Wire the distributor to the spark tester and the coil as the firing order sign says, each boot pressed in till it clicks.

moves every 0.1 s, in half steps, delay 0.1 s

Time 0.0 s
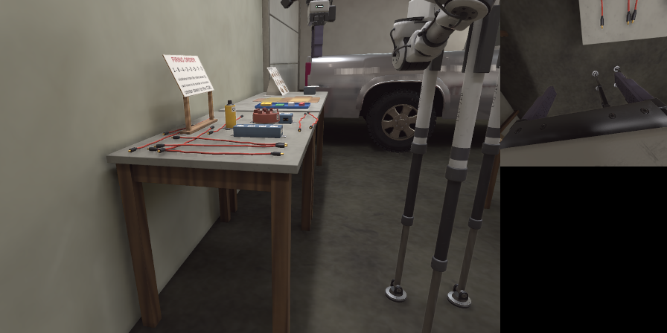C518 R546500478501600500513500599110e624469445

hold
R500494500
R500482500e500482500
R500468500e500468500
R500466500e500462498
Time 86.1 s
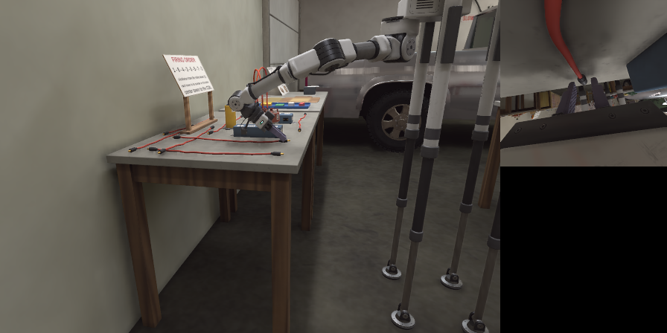C518 R532575555576565497504500600028e564498529

R500506500
hold
hold
R500500500500500500472
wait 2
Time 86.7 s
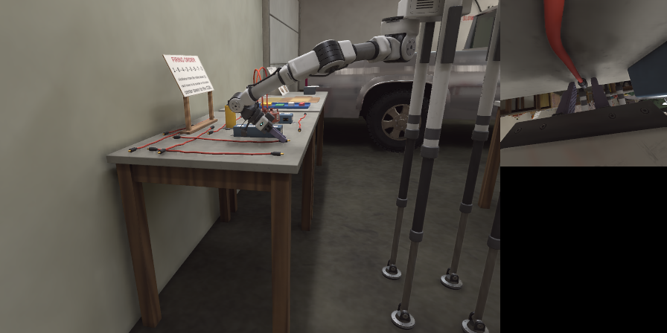C518 R532576555576565497504500600028e564499530

hold
hold
hold
hold
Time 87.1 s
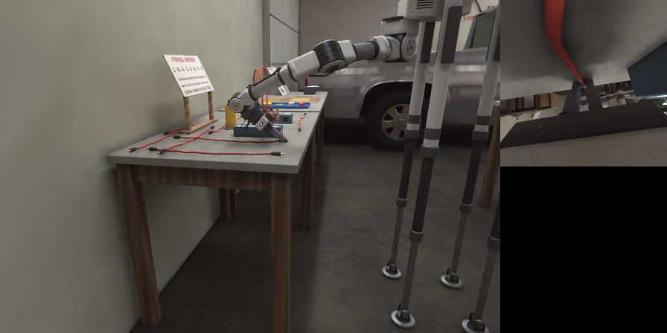C518 R532576555576565497504500600014e564499530

hold
R500496498
R500490500
R504478500502500502500
R510466503502498506500e512462477
R520446506501494514500
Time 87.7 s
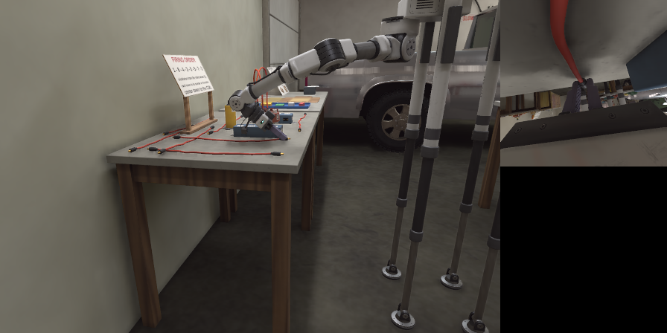C518 R533573555575566497504500600013e565498529

R531432514500492520500
R542424527500488530500
R549422544499482536500e569404435
R549426566499476542500e570404447
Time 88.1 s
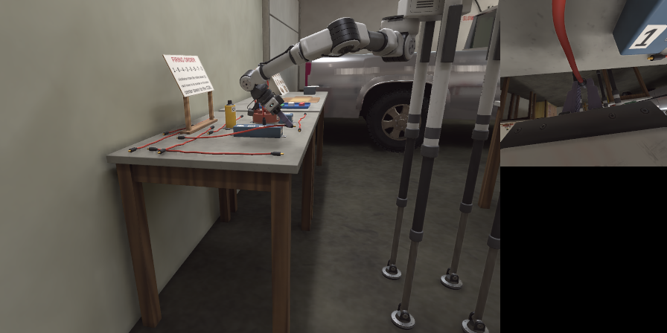C518 R539560559563577501498500600013e573484518

R543434586496474546500e563408467
R534446605494476550500e546436480
R527456616492478552500e523470492
R520462624490484555500e495492508
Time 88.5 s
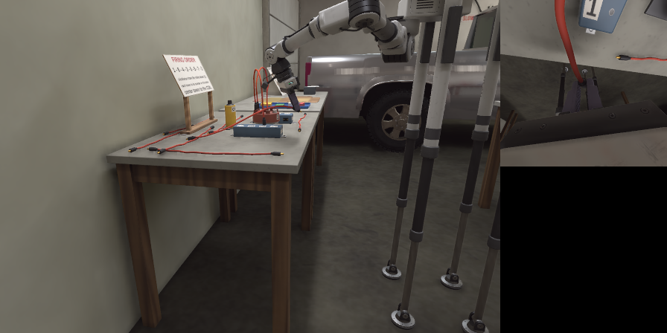C518 R548548576534594506481501598013e585466510

R512466625489492559500e470494530
R502470625487496561500e446496554
R491474620487498559500e428502579
R471480612488500555500e422502598
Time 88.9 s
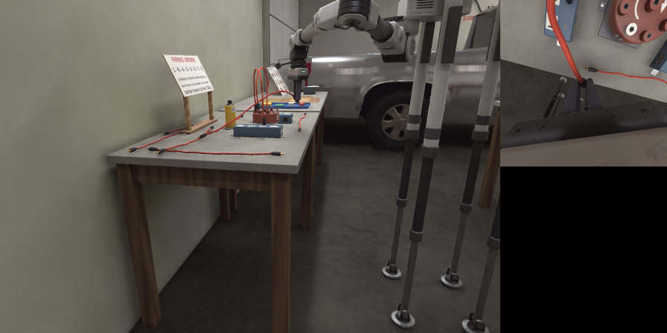C518 R549541601494600498475501597013e580464516

R452486605488500551500e421510610
R428494597488500547500e429518611
R413498589491500543500
R405504581491500541500
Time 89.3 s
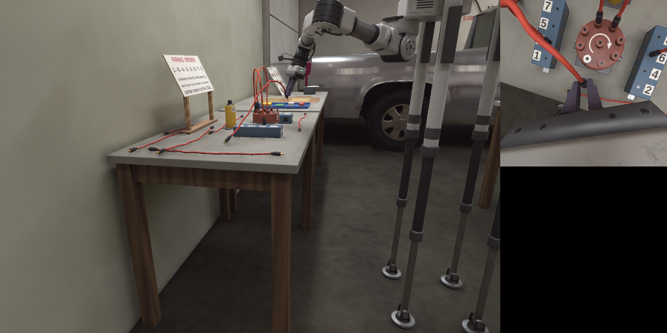C518 R538539622461591490476500597013e564466537

R406506573491500537500e468500602
R419512560492500531500
R432516547494500526500
R453520530497500518500
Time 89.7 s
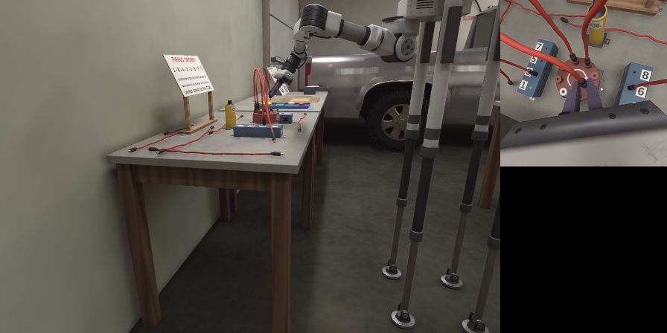C518 R521541636440579485476500597013e557467557

R471520518497500510500
R486516505
R494510500
R498506498
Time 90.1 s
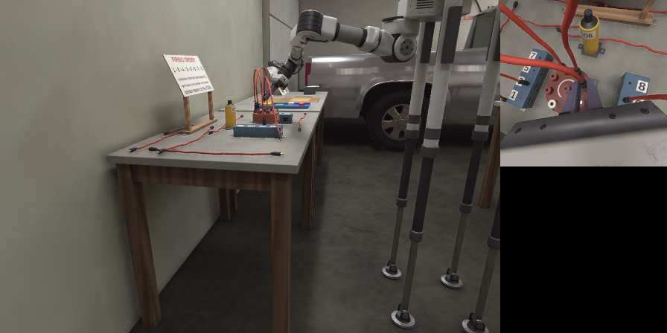C518 R516544640435575484476500597013e555471564

hold
hold
hold
R500506500
R500514498e500502506
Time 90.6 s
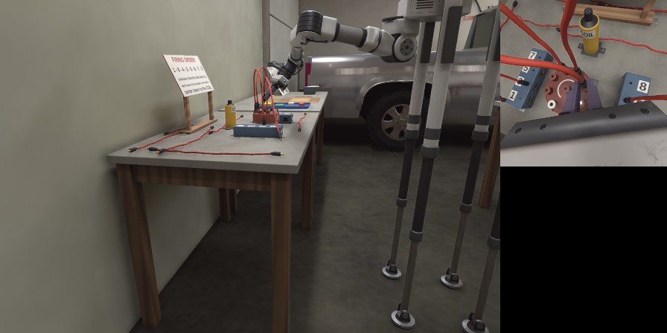C518 R516545640435575484476500597013e555471564

R500520498498500500500
R500520500
R500518500
R500516500
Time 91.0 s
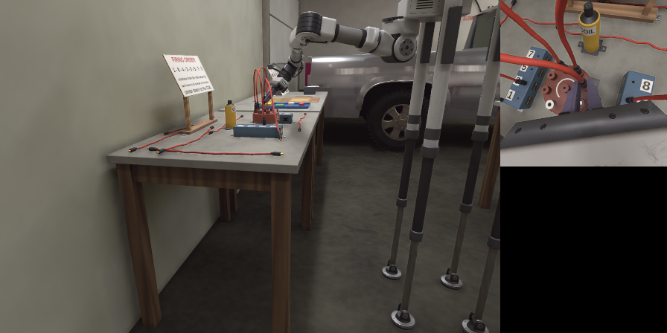C518 R516548639435574483476501597013e554473565

R500516500
R500518500
R500516500
hold
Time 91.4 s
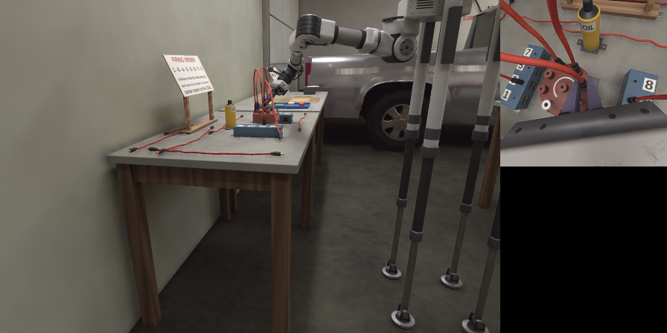C518 R516550639435574483476500597013e554475565

hold
hold
hold
R498520498
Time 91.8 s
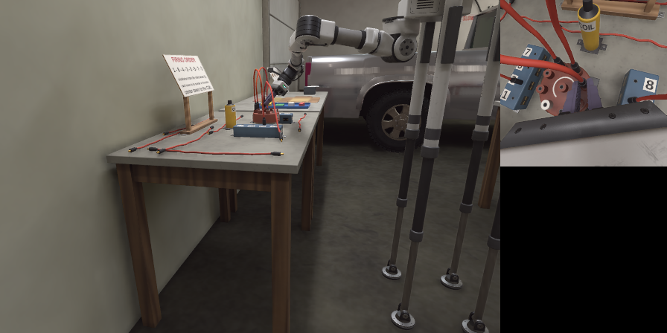C518 R516551639434574483476500597013e554475565

R498528498500500496500
R496534498500500494500e498510502
R496536498e498512500
R496534498e498512500
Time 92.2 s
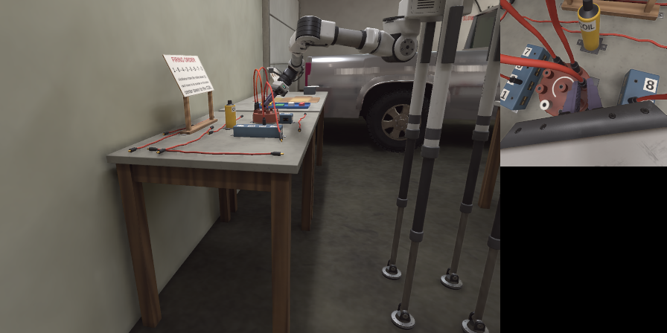C518 R516552639434573483475500597013e554476566

hold
R498516498500500496500
R500506498
R500502498500500498500
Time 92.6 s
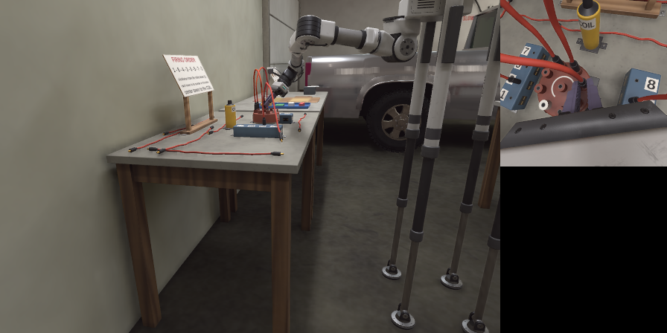C518 R516552639434574483475500597013e554475566

R500498500
hold
hold
R500498498500500500510
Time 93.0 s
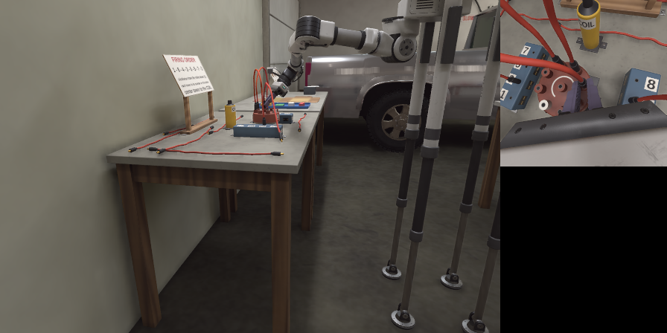C518 R516552639435574483475500597013e554475565

hold
hold
hold
hold
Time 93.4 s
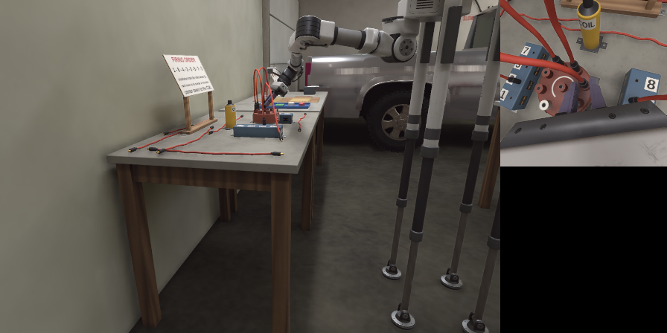C518 R516552639435574484475500597024e554475565

hold
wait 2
R504498502
R508496503
R518492503
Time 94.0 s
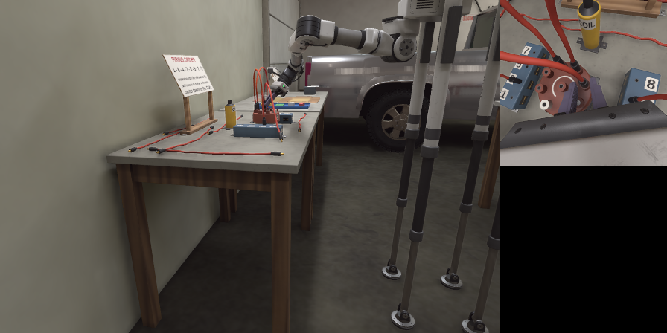C518 R516552639435574483475500597023e554475565

R528488500500502498520
R541480491500508494500e508476481
R550472478503514488500
R561466459504524478500
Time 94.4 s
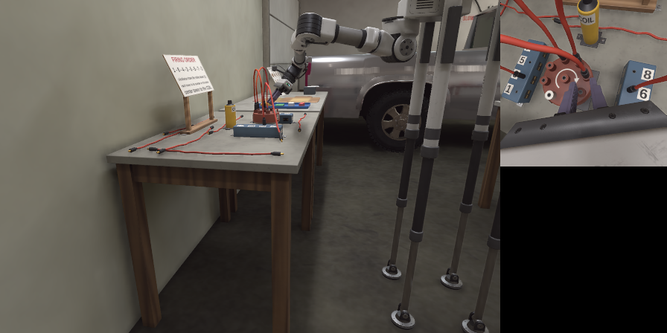C518 R522549639437576486479500598023e554473564

R567466437502532470500e539466381
R565466415501540464500e559464356
R560468400499548462500
R549476387495554461500
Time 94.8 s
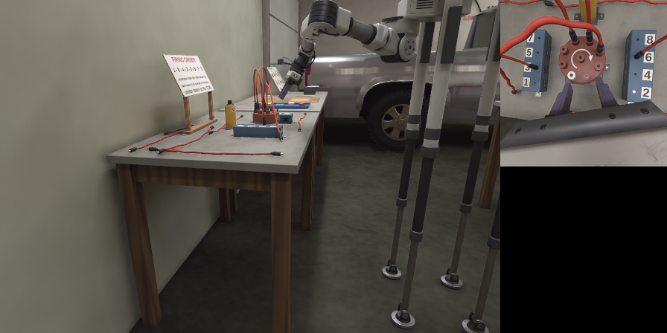C518 R534543628449586498498501600043e562466542

R537488381493558463500
R522502375491560467500
R508512370488562473500e594522399
R498520367486564477500e582522422
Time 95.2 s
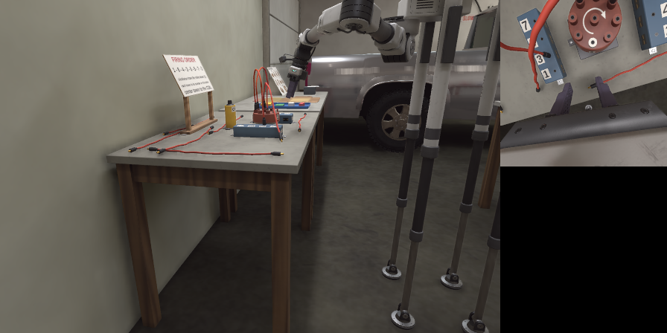C518 R542540601477597510542500591043e581467513

R492526369484566479500e564524445
R482536374483566481500e545528461
R473546384481564484500e528526474
R466558395481562488500e507524490
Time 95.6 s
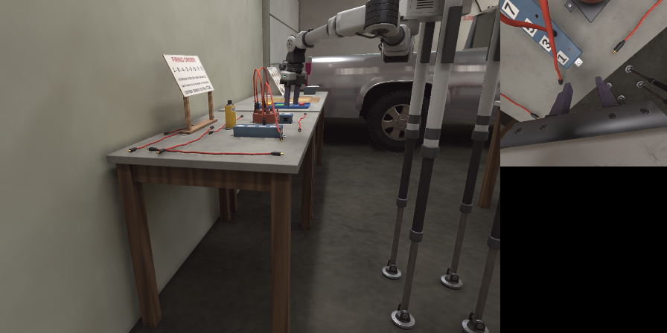C518 R540546576494600507577500564043e595472500

R461566407481560490500
R460570425483554493500
R462566445484546495500
R471556466488532499500
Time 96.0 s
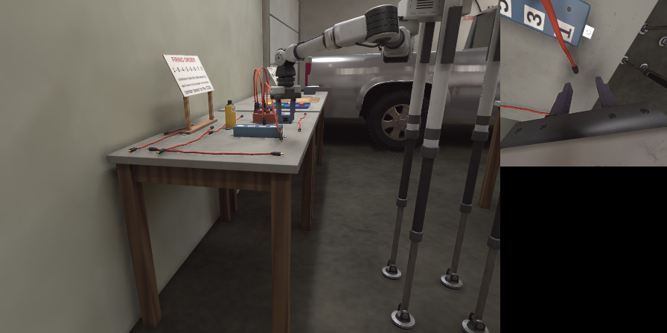C518 R534557559501600497594500533043e595478499

R479542482492520499500
R489526493496510500500e490508505
R494514500e492502505
Re498496502
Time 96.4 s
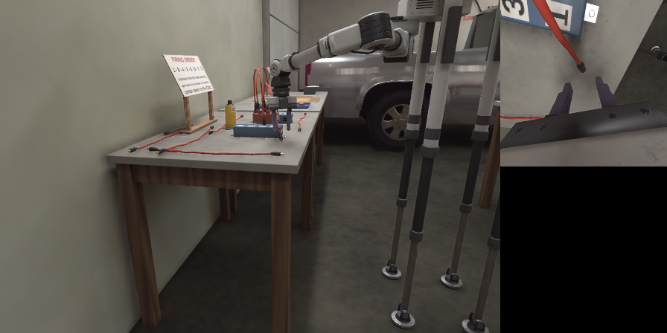C518 R529567554502600491599500516043e591482501

R500502502500500502500
hold
hold
hold
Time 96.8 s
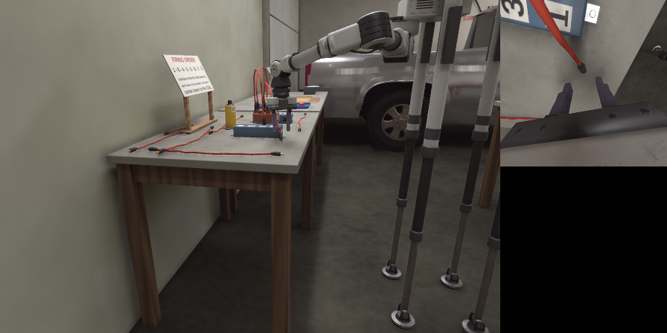C518 R529567555501600491599500516043e591482501

R500504504502500500484
R501510508
R501520512504500498500
R501526518
R499528518502500500500
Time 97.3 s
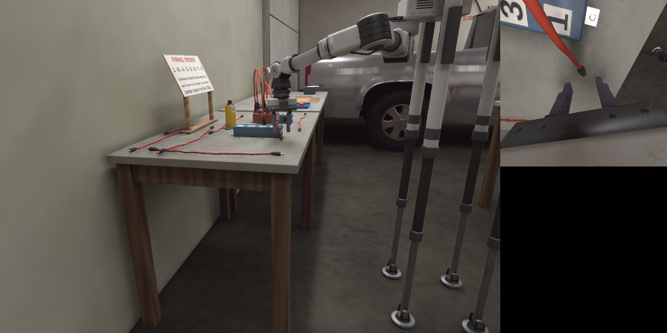C518 R529568556501600492599500516043e591483501

R497524516
R499518510
R500512506
hold
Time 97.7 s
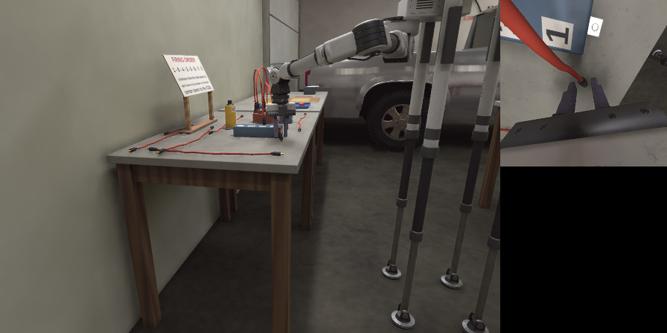C518 R529574559501600493599500516027e588487502

hold
hold
R500500500500500500472
hold
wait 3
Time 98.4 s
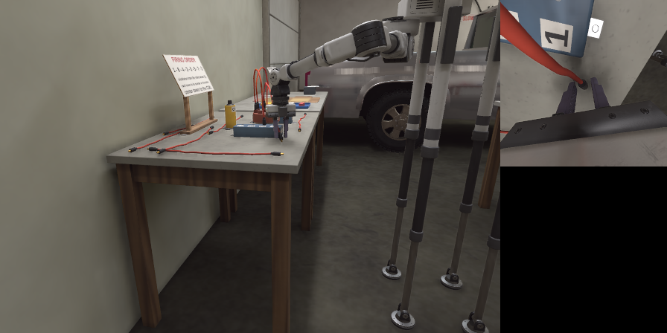C518 R529574559501600493599500516027e588487502

hold
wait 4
R500496500
R500490502
R496480504504502500500
